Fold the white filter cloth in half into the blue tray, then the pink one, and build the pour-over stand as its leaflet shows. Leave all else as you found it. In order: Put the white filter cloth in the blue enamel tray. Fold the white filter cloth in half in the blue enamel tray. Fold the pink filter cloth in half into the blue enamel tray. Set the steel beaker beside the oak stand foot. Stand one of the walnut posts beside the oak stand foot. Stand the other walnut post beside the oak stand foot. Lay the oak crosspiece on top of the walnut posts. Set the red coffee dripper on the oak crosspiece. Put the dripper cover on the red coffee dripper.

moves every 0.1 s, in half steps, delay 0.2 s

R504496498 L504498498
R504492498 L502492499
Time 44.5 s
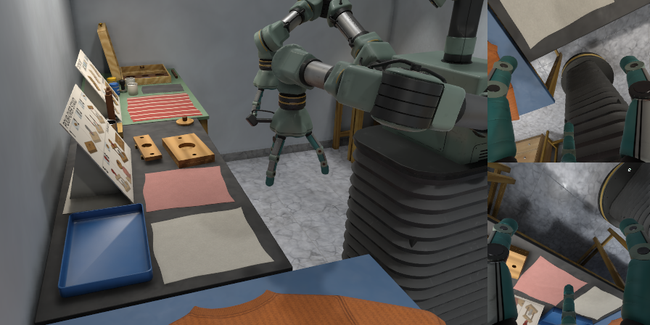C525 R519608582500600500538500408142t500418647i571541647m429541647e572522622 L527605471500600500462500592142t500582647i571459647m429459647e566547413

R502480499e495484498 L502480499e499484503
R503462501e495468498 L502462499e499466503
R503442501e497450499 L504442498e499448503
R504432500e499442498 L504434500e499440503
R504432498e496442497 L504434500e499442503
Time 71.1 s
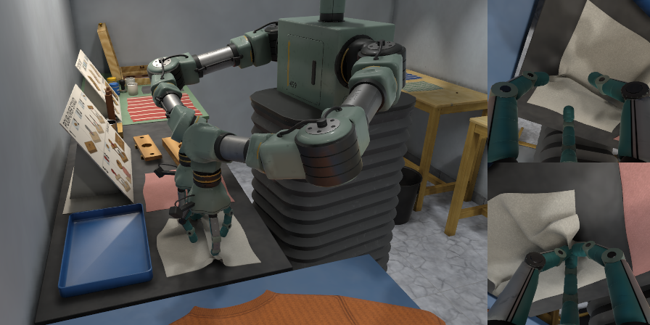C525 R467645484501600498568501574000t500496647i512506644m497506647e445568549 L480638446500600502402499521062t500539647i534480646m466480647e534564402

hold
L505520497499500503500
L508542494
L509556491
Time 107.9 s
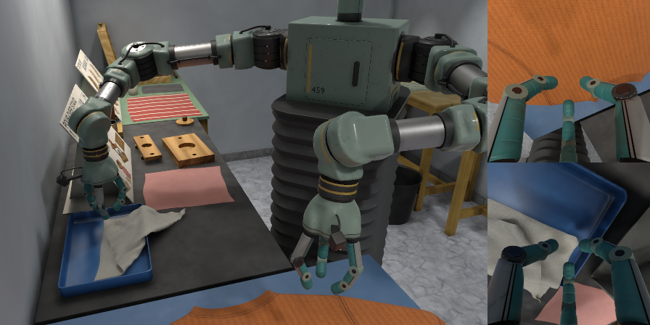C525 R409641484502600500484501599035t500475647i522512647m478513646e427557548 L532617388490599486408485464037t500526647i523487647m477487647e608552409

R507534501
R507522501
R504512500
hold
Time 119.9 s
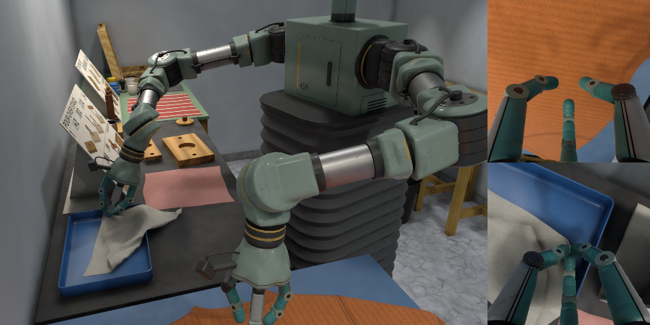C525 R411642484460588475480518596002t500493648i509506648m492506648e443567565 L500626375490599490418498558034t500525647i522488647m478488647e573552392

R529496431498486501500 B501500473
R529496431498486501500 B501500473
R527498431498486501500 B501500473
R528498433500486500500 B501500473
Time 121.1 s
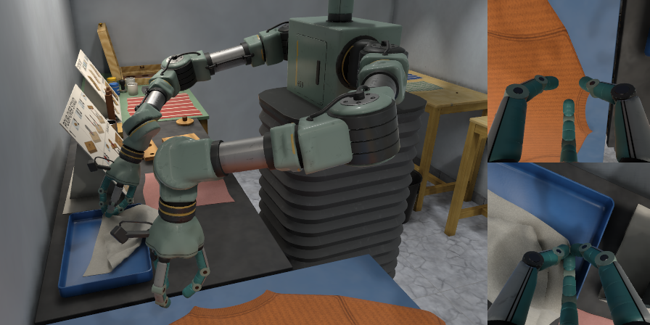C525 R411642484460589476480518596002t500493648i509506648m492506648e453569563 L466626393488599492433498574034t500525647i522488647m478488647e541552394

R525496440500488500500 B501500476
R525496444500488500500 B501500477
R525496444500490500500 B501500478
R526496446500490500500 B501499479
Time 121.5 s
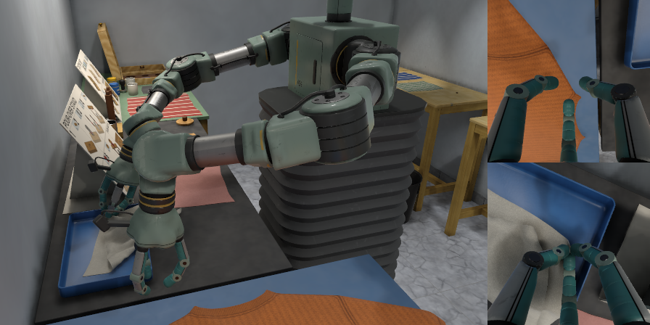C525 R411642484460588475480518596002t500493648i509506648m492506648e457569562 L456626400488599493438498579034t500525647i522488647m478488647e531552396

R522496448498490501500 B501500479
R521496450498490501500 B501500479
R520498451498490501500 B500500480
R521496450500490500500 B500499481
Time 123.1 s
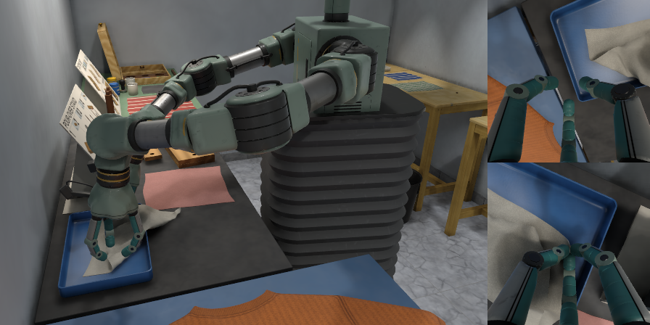C525 R411642483460588475480519596002t500493648i509506648m492506648e468571558 L432626423487599496454498589034t500525647i522488647m478488647e506552405

R510496485500496500500 B500500493
R509496486 B500500494
R510496488 B500500495
R509496491 B501500496
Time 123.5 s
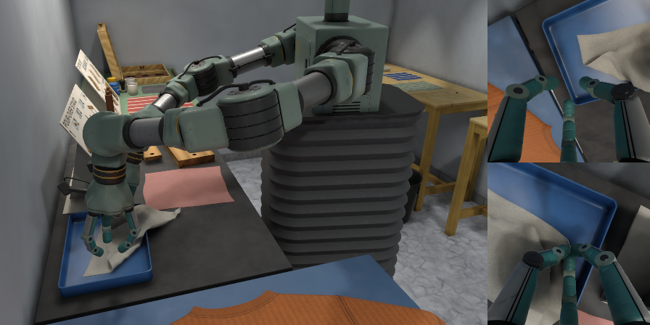C525 R411642482461588475480518596002t500493648i509506648m492506648e470571557 L430626426486599496456498590034t500525647i522488647m478488647e503552406

R506496495500498500500 B501500496
R505498497
hold
hold
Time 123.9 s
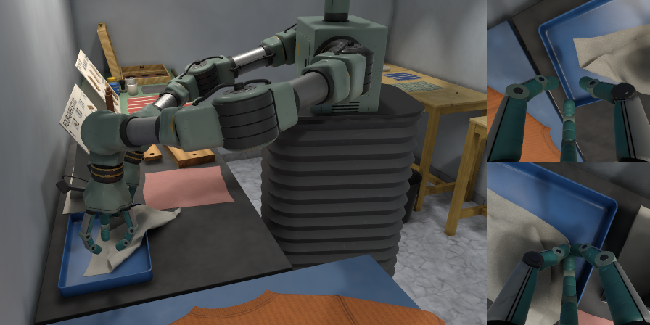C525 R411642482461589475480518596002t500493648i509506648m492506648e470571556 L429626428486599496457498590034t500525647i522488647m478488647e501552407

hold
hold
R504496503
hold
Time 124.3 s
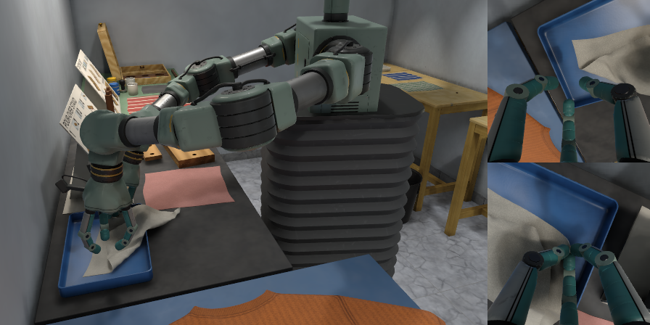C525 R412642482461589475479518596002t500493648i509506648m492506648e470571556 L429626428486599496457498590034t500525647i522488647m478488647e502552406

hold
L482510509502502495500
L462524518503506489500
L441540526504510482500
L433548528506510481500
L437554526506510481500
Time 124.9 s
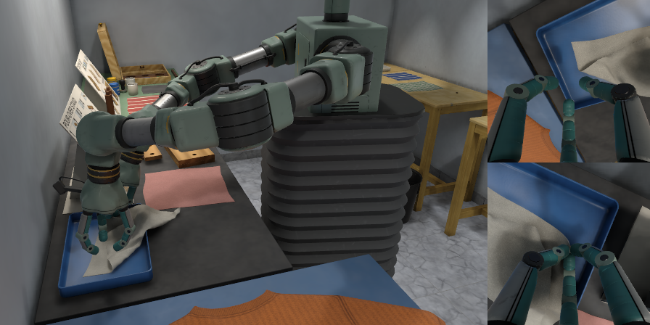C525 R412642482461589475479518596002t500493648i509506648m492506648e470571556 L425628429490599497459498591034t500525647i522488647m478488647e495553412

L450556522506508486500
L472556515
L489554508
L500548504
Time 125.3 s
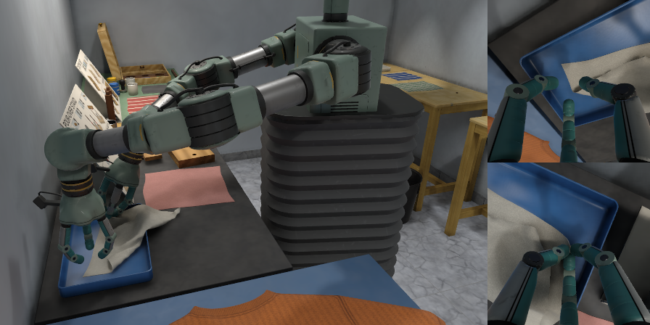C525 R411642482461589475479518596002t500493648i509506648m492506648e470571556 L415638433501600501463499593034t500525647i522488647m478488647e483560428

L504538503
L504524503
hold
hold
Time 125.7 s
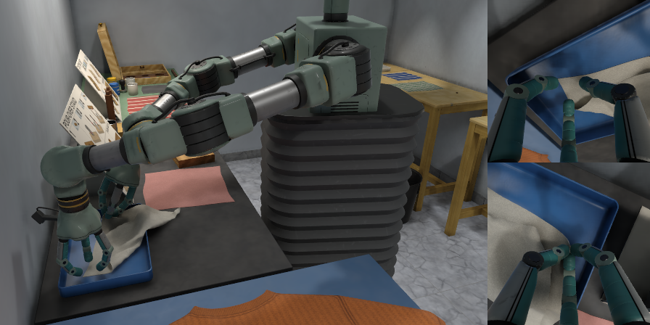C525 R412642482461589475479518596002t500493648i509506648m492506648e470571556 L414646434501600502464499593034t500525647i522488647m478488647e481565431

hold
hold
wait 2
L506496503
hold
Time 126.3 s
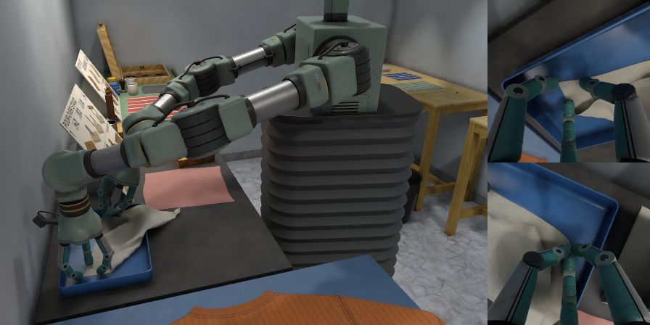C525 R412642482461589475479518596002t500493648i509506648m492506648e470571556 L414647434501600502464499593034t500525647i522488647m478488647e481566432

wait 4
L505498502
L505500502
L505502502
L504504503
hold
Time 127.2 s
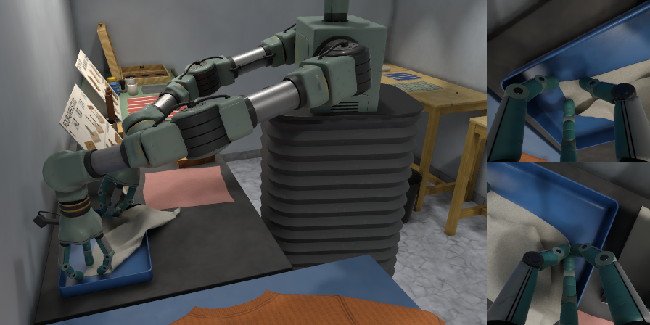C525 R412642482461589475479518596002t500493648i509506648m492506648e470571556 L414647434501600502464499593034t500525647i522488647m479488647e481566431

Li500499500
hold
hold
L506502503t500495500i496502500m504502500
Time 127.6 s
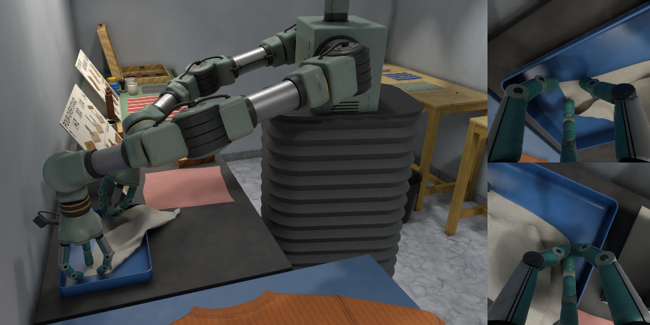C525 R412642482461589475479518596002t500493648i509506648m492506648e470571556 L414647434501600502464499593033t500525647i521488646m479488646e481566432

L507502505
Lt500495500i496503500
L507502505t500495500i496503500m503502500
L507502505t500496500i496502500m503502500
Lt500496500i496502500m503502500
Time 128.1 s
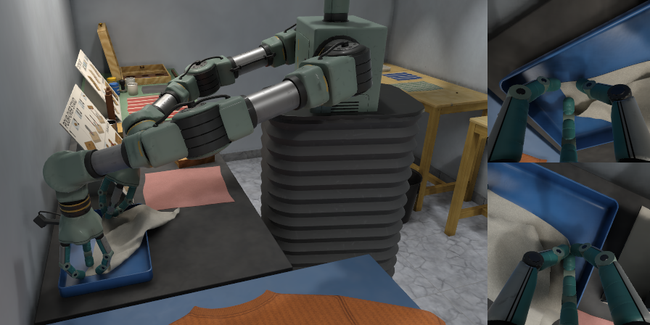C525 R412642482461589475479518596002t500493648i509506648m492506648e470571556 L414647434501600502464499593024t500519646i517490646m483490646e481566431

L509502504t500496500i496502500m503502500
Lt500496501m503502501
L509502504t500496501i496502501m503502501
Lt500496500i496503500m503502500
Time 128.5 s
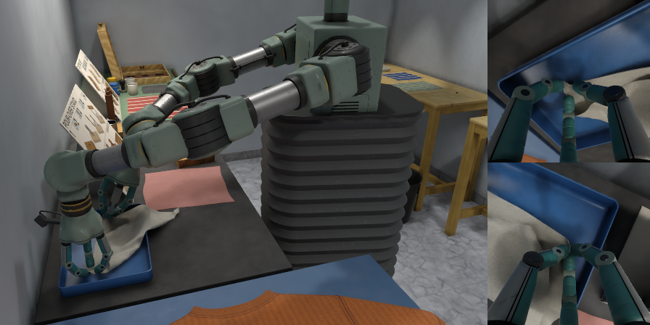C525 R412642482461589475479518596002t500493648i509506648m492506648e470571556 L414647434501600502464499593014t500513646i513492646m487492646e482566431

Lt500495500i495503500m504503500
Lt500495500i495503500m504503500
Lt500500499i495503500m504502500
Lt500501499i494504499m505503499
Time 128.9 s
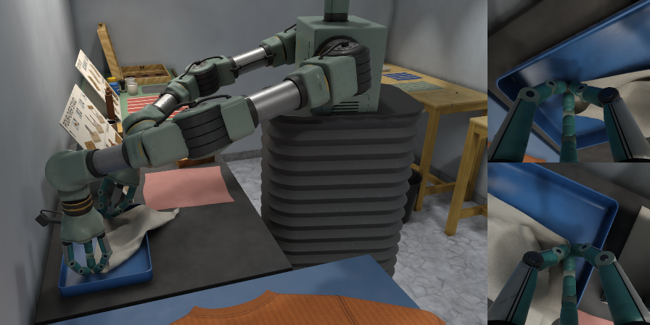C525 R412642482461589475479518596002t500493648i509506648m493505647e470571556 L415647435500600502464498593005t500509647i510494647m490494647e482566430

Li493504498m506503499
Li493504499m506503500
Rm515491490 Lt500497499i494503497m504502498
Lt500492497i488506493m510505494
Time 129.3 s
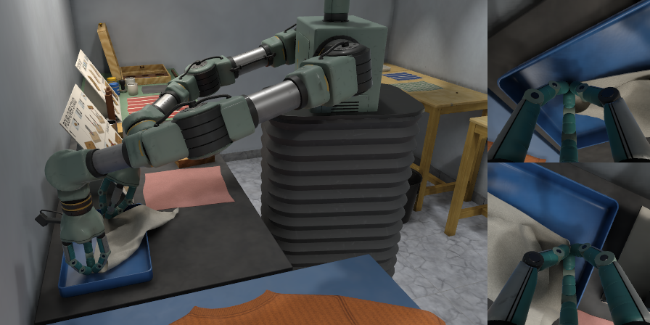C525 R412642482461589475479518596000t500493647i509506648m494503647e470571556 L415647434500600502464499593003t500511647i507496648m492496648e482565430

Lt500487494i482509488m516508489
Lt500487493i481510487m518509488
hold
hold
L506502503
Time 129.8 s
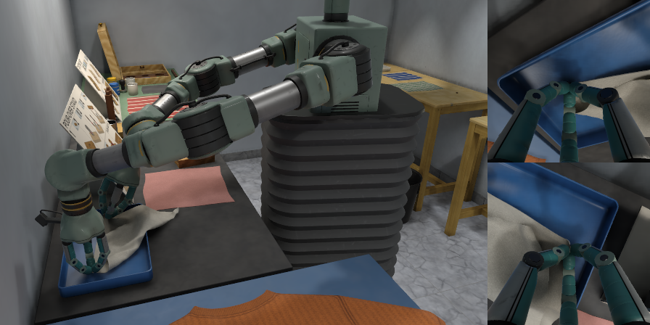C525 R412642482461589475479518596000t500493647i509506648m494503647e470571556 L415647434500600502464499593000t500509646i506497648m493497647e482566430

L509488504500500500500
L511472503497500504500
L520458503496500509500m517508489
L526450502493500517500i484508489
L535450502490500523500t500490495
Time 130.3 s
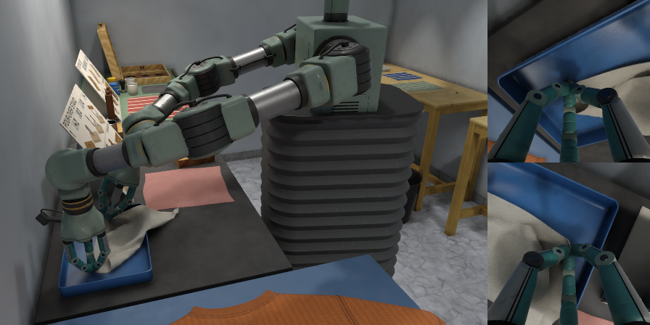C525 R411642482461589475479518596000t500493647i509506648m494504647e470571556 L415645435500600501464499593000t500506645i504498647m495499646e484563427

L538456503489500526500
L530468505492500520500
hold
hold
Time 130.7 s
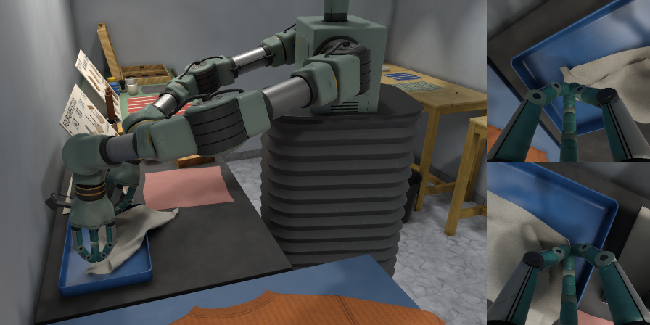C525 R412642482461589475479518596000t500493647i509506648m494504647e470571556 L420638434487599496464500593000t500507646i505497647m494498646e493558415

hold
Lt500495498i490505494m509504495
Lt500499499i495503497m504502498
L501496502503490501500t500501499i497502497m502500498
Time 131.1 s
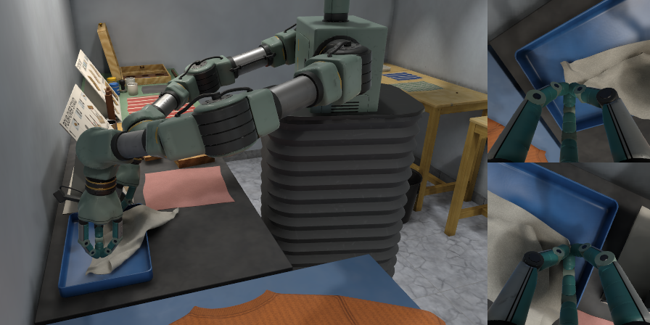C525 R411642482461589475480518596000t500493647i509506648m494504647e470571556 L421637435484599495464499593000t500507646i505497647m494498646e494557414

L499498503504474500500t500509500i507497499m493496499
L493498504510452497500t500518501i517491500m484490500
L489498506513432495500t500519501i519489500m482489501
L485498506515418494500
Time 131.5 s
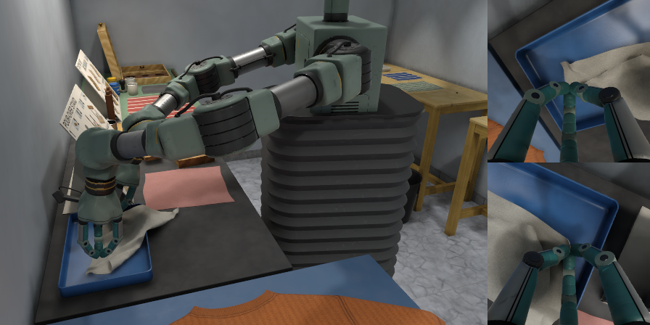C525 R412642482461589475479518596000t500493647i509506648m494504647e470571556 L421637435485599495457498590006t500514646i508496646m490496646e493558415

L484498504514410493500t500505500
L485498506514406493500
L484498504511406492500i500499500m500499500
L483498507511408492500
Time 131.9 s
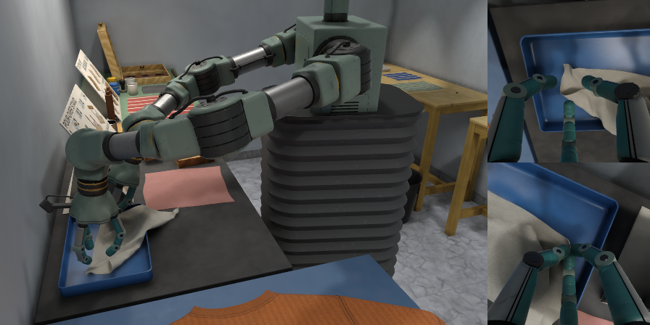C525 R412642482461589475479518596000t500493647i509506648m494504647e470571556 L418637435490599498422494562042t500529647i525486647m475486647e489560419

L485498506509410491500
L487498505507418492500
L489498506505432493500
L493496504502452495500
